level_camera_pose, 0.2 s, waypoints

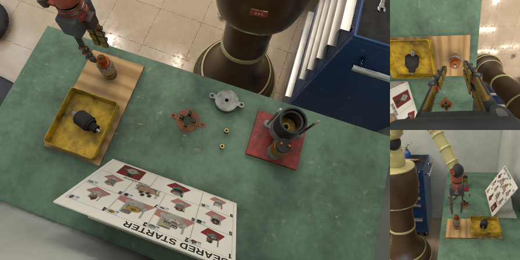R -286 735 462, -1 100 0, 32 1 95, 46. Base. Camera 1741, 1 96 28, 100 -1 0
R429684366499600500532501595046 B500500500

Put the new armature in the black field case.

R428684366499600500532500595046
